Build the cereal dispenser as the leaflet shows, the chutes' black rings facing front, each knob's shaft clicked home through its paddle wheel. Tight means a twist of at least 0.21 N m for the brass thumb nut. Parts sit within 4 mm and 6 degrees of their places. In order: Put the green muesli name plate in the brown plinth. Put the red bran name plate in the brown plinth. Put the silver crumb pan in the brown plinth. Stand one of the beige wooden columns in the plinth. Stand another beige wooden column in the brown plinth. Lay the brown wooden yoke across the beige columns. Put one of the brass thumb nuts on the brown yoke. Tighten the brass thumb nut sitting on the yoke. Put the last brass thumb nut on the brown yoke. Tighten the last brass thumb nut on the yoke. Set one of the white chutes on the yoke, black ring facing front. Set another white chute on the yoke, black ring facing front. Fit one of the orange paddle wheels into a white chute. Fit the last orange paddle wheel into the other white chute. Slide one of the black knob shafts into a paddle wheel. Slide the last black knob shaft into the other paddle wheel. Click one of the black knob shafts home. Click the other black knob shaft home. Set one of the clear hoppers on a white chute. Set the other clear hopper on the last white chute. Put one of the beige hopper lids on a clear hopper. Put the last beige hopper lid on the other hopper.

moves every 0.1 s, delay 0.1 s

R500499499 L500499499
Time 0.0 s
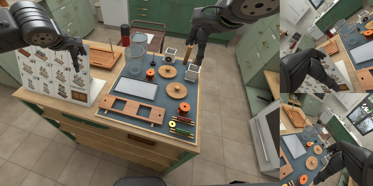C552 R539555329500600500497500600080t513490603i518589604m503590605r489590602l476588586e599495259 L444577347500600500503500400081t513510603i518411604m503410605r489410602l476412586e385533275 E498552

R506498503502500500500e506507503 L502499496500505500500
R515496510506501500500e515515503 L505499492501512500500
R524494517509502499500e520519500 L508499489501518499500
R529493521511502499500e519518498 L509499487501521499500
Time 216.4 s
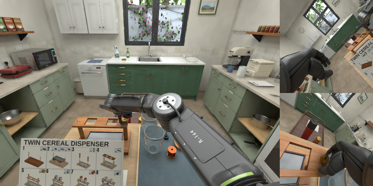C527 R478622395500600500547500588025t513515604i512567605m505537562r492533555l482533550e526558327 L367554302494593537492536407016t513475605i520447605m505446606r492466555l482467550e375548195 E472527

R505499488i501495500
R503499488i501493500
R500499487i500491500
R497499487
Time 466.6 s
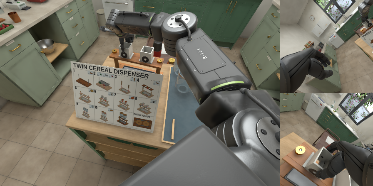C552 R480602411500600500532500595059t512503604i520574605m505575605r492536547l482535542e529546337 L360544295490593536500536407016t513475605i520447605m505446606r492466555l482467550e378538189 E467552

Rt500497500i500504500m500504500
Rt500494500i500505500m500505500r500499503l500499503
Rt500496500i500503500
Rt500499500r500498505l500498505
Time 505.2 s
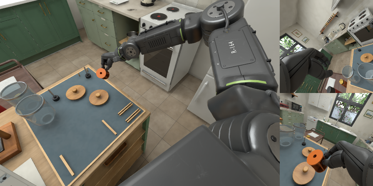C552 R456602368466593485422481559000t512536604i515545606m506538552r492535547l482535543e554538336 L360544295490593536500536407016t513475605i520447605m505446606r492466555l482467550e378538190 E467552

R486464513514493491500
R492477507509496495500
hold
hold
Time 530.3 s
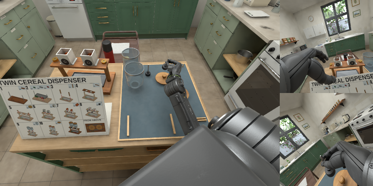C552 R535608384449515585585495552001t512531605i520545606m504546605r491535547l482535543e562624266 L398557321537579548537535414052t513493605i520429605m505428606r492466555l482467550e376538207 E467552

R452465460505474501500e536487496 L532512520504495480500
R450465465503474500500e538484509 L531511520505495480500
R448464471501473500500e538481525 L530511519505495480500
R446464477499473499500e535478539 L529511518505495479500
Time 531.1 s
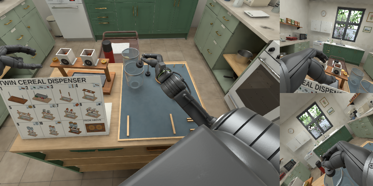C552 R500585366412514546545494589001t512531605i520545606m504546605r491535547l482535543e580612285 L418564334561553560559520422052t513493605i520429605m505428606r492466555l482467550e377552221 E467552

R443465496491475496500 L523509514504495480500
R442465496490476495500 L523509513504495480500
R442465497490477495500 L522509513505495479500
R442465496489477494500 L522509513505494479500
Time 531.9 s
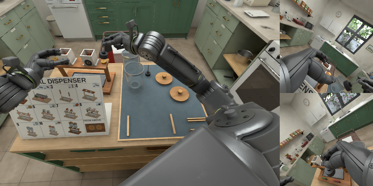C552 R462565363404526493497515599001t512531605i520545606m504546605r491535547l482535543e562591323 L432569344569518570572497430052t513493605i520429605m505428606r492466555l482467550e386577232 E467552

R458474495492484496500 L515506508503496486500
R476484496
hold
hold
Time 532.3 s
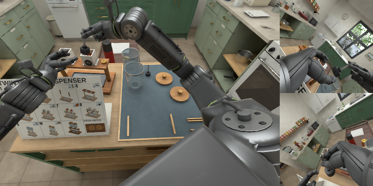C552 R449558361408529475481523595001t512531605i520545606m504546605r491535547l482535543e552585328 L437571347568506573573488433052t513493605i520429605m505428606r492466555l482467550e390584235 E467552

hold
Rm500494498r500501500 L501499499
hold
hold
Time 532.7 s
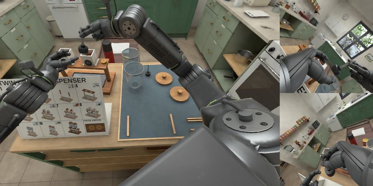C552 R449558361408529474481524595002t511531605i520545606m505547605r491536547l482535543e551585329 L437571347568505573573488433052t513493605i520429605m505428606r492466555l482467550e390584235 E467552

R500499498 L500499498
R499499498t504519493m500492496
L499499498
hold
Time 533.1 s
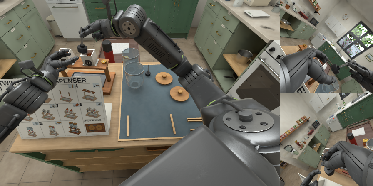C552 R448558361408529474481523595001t511531605i520545606m505547606r491536547l482535543e551585329 L437571347568506573573488433052t513493605i520429605m505428606r492466555l482467550e390584235 E467552

hold
hold
hold
R501499498 L498498500503501504500
L496498501505503508500
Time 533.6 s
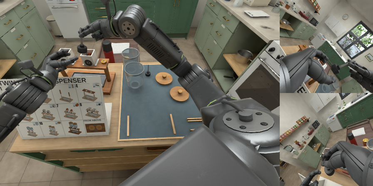C552 R448558361408529474481523595001t511531605i520545606m505547605r491536547l482535543e551585329 L437570347568506573573488433052t513493605i520429605m505428606r492466555l482467550e390584235 E467552

L493498502507504511500
L492498503507504512500
L494498502506503509500
L497498500
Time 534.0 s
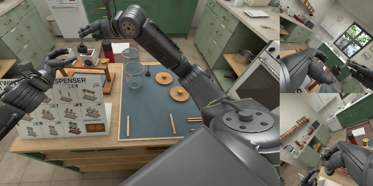C552 R448558361408529474481523595001t511531605i520545606m505547605r491536547l482535543e551585329 L435570348570508571571501430052t513493605i520429605m505428606r492466555l482467550e389583234 E467552

hold
hold
hold
L509500508
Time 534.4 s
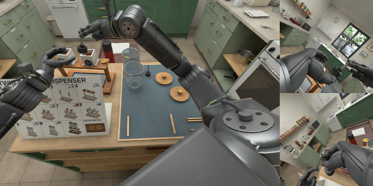C552 R448558361408529474481523595001t511531605i520545606m505547605r491536547l482535543e551585329 L434570348570509571571505429052t513493605i520429605m505428606r492466555l482467550e389583234 E467552

L518502517499500501500
L523502522e516502528
L524502522e517502527
Rt505519493 L520502518e515502522
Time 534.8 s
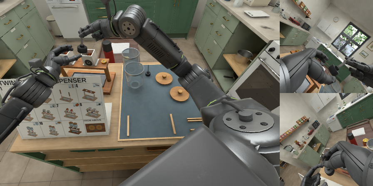C552 R448558361408529474481524595001t511531605i520545606m505547605r491536547l482535543e551585329 L440571354570510570570505429052t513493605i520429605m505428606r492466555l482467550e393584241 E467552

L515501513e513502517
L509500507e508501511
Le504500506
hold
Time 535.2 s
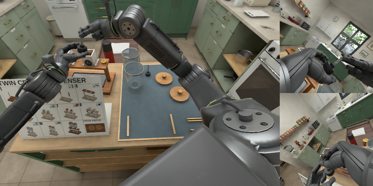C552 R448558361408529474481523595002t512531605i520545606m505546605r491536547l482535543e551585329 L444571358570510570570505429052t513493605i520429605m505428606r492466555l482467550e396585245 E467552

hold
hold
Lt500495500i500505500m500505500
hold
Lt500495500i500505500m500505500
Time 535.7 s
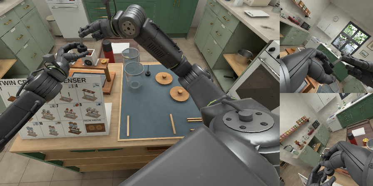C552 R448558361408529474481523595002t512531605i520545606m505546605r491536547l482535543e551585329 L444571358570510571570505429045t513489605i520432605m505432606r492466555l482467550e396584245 E467552

Lt500496500i500505500m500506500
Lt500496500i500505500m500506500
Lt500496500i500505500m500506500
Lt500496500i500505500m500506500
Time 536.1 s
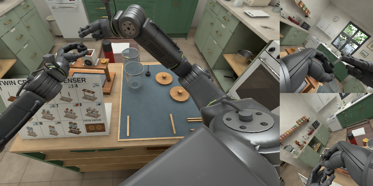C552 R448558361408529474481523595002t512531605i520545606m505546605r491536547l482535543e551585329 L444571358570510571570505429034t513485605i520438605m505439606r492466555l482467550e396584245 E467552

Lt500496500i500505500m500506500
Lt499500500i500500499m500506500
Lt500492498i500503499m500503498
Lt501479495i499509498m500508496r500500498l500500498
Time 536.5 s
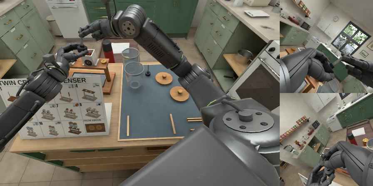C552 R448558361408529474481524595002t512531605i520545606m505546605r491536547l482535543e551585329 L444571358570510571570505429030t513485605i520440605m505443606r492466555l482467550e396584245 E467552

Lt503468489i498515496m499513494
Lt503467488i498516495m499515493r500500497
Li498517495m499516493l501500498
Lt504468488r499500498
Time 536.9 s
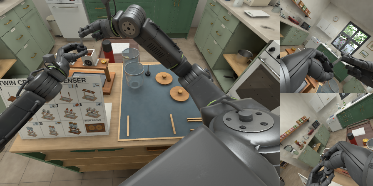C552 R448558361408529474481524595001t512531605i520545606m505546605r491536547l482535543e551585329 L444571358570510571570505429027t512482604i520441605m505443605r492466552l483467547e396584245 E467552

Lr499500498l501500498
Lr500500498l500500498
hold
Lr500500498l500500498
Rt502510497i499495498m500496498
Rt501500500i500499500m500499500
Rt500499500i500501500m500501500 Lr500499499l500499499
Rt500499500i499501500m500502500
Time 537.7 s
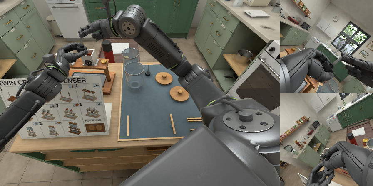C552 R448558361408529474481524595004t512530605i520546607m505547606r491536547l482535543e551585329 L444571358570510571570505429027t512482604i520441605m505443605r492466549l482467544e396585245 E467552

Rt500498500i499502500
Rt500498500i499502500m500503500
Rt500493500i500510499m500508500r500500501l500498502 Lr500499499l500499499
Rt500491499i500513499m500511500r500498505l500499502
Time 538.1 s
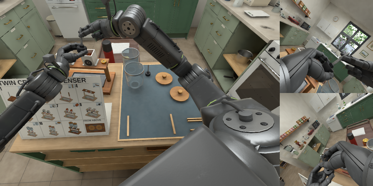C552 R448558361408529474481523595009t512528605i519549607m505550606r491536547l482535543e551585329 L444571358570510571570505429027t512482604i520441605m505443605r492465548l482466543e396585245 E467552

Ri500509499m500507500r500499504l501498504 L501499498
Rt500496499l500500503
Rr500500502l500500502
Rt501500500i501500500l500500501
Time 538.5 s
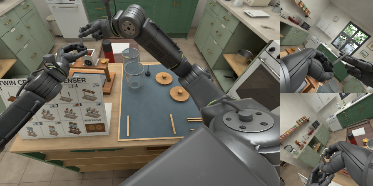C552 R448558361408529474481523595027t512520604i519559606m505559606r491535552l481534547e551585329 L444571358570510571571505429027t513482604i520441605m504443605r492465547l482465543e397585245 E467552

Rr500500502l500500501
Rl500500501
R501494499r500500502l501500501
R503485501l501500501
R506473503
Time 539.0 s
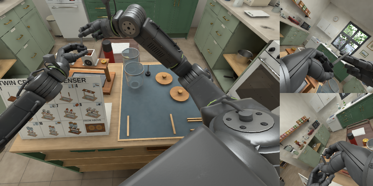C552 R449556361408529474481524595026t513520604i520559606m505559606r491534555l482533549e551584329 L444571358570510571570505429027t513482604i520441605m504443605r492465547l482465543e397585245 E467552

R509463504r500499501l500500501
R508465503
R506476502
Rl500499501
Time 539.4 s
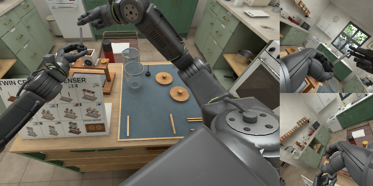C552 R451546363408529474481524595026t513520604i520559606m505559606r491534556l482533550e549579332 L444571358570510571570505429027t513482604i520441605m504443605r492465547l482465543e397585245 E467552

hold
hold
hold
R516498504506500494500 L487499490494496499500
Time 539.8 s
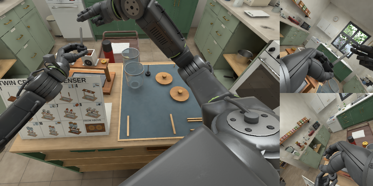C552 R451545363408529474481524595026t513520604i520559606m505559606r491533556l482532550e549578332 L444571358570510571570505429027t513482604i520441605m504443605r492465547l482465543e397585245 E467552

R531497511512500488500 L475498482488491499500e480479487
R543495516516501484500e536471503 L465497474483488500500
R548495517517501482500e540469501 L462497471481487500500
R550495518518501481500e542468498 L461497471480487500500
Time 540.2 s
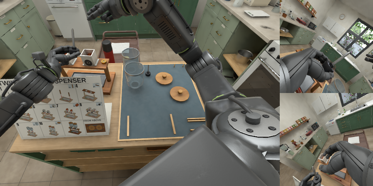C552 R463545368413545480484512598026t513520604i520559606m505559606r491533556l482532550e559572332 L434571352562521576578494438027t513482604i520441605m504443605r492465547l482465543e390577240 E467552

R550496518518500481500e541468495 L460497471480487500500
R550496519518500481500e537471493 L460497472480487500500
R550496519518501481500 L460497472480487500500
R550496519518501481500 L460497472479487499500
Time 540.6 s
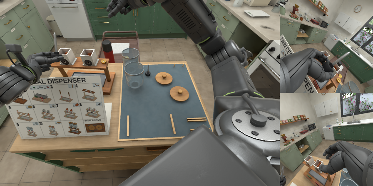C552 R479544375425565491485496599026t513520604i520559606m505559606r491533556l482532550e572562330 L421571344551537578586482452027t513482604i520441605m504443605r492465547l482465543e383568234 E467552

R550497518518501481500 L460496471479487499500
R549497518518500481500 L460496471479487499500e491474488
R547497517517500482500 L462497473481488500500e492474488
R534497511512500487500 L472498480486491500500e495479493
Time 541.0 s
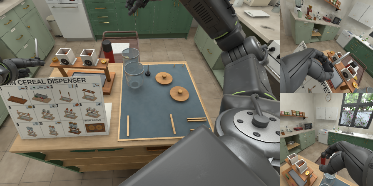C552 R495544381440580506483480596026t513520604i520559606m505559606r491533556l482532550e580558326 L408571335541554574591473470027t513482604i520441605m504443605r492465547l482465543e380560230 E467552

R520498506 L484498488e497486496
L493499494496498500500e499495499
Le500497501
hold
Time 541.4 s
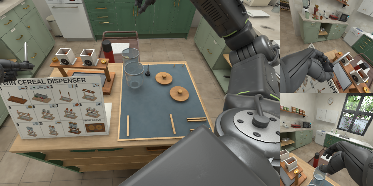C552 R500544383445583511482476595026t513520604i520559606m505559606r491533556l482532550e583557325 L404571333537559572592471476027t513482604i520441605m504443605r492465547l482465543e379557228 E467552

hold
hold
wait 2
B500501497
B502505487
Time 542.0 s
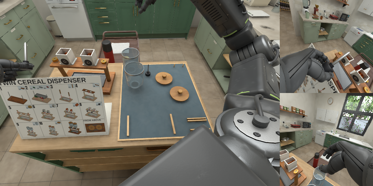C552 R500544383445583511482476595026t513520604i520559606m505559606r491533556l482532550e583557325 L404571333537559571593471476027t513482604i520441605m504443605r492465547l482465543e379557229 E467552

B504511472
B505517458
B506522446
B508525437
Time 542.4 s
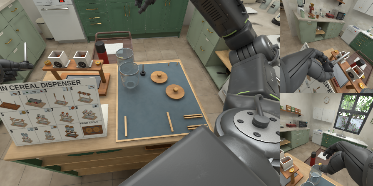C552 R500544383445583511482476595026t513520604i520559606m505559606r491533556l482532550e583557322 L403571332537559571593471476027t513482604i520441605m504443605r492465547l482465543e377557230 E467552

R499499497 Li498518495m500515495r499499500 B509527431
B510528429
B510528429
B509526432
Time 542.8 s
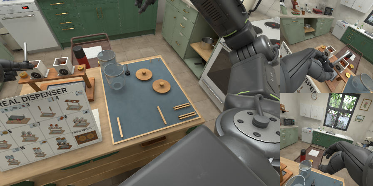C552 R500544383445583511482476595026t513520604i520559606m505559606r491533556l482532550e584557323 L404571333537559571592471476027t513482604i520441605m505443606r491464547l482465543e378557232 E467552

B508523438
B507520448
B505516460
B503511473
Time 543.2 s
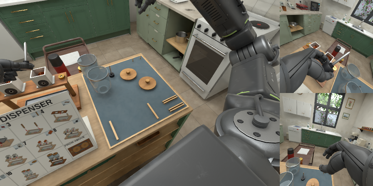C552 R500544383445583511482476595026t513520604i520559606m505559606r491533556l482532550e584557324 L404571333537559571592471476027t513482604i520441605m505443606r491464547l482465543e379557230 E467552

B501505488
hold
hold
hold
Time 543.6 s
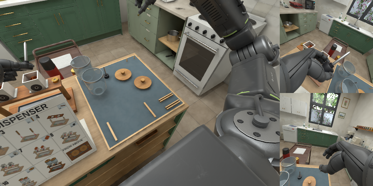C552 R500544383445583511482476595026t513520604i520559606m505559606r491533556l482532550e583557325 L404571333537559571592471476027t513482604i520441605m505443606r491464547l482465543e379557228 E467552

hold
hold
hold
E512496
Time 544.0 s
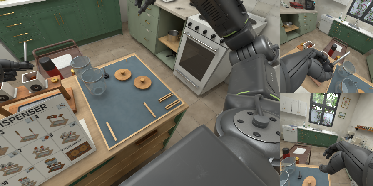C552 R500544383445583511482476595026t513520604i520559606m505559606r491533556l482532550e583557325 L404571333537559571593471476027t513482604i520441605m505443606r491464547l482465543e379557228 E467552

E538489
E571480
E603472
E626465
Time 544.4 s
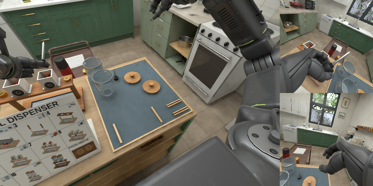C549 R529545380448583521500476597026t513520604i520559606m505559606r491533556l482532550e599558307 L425572348550559563586471459027t513482604i520441605m505443606r491464547l482465543e381558250 E478549

E636462
E632463
E615468
E586476
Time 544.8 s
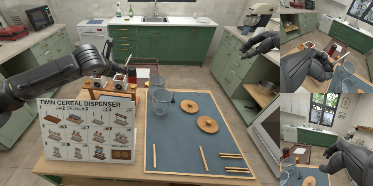C540 R606549337468583546553476582026t513520604i520559606m505559606r491533556l482532550e626562238 L501575367576559526550471419027t513482604i520441605m505443606r491464547l482465543e412561309 E511540

E551486
hold
hold
hold
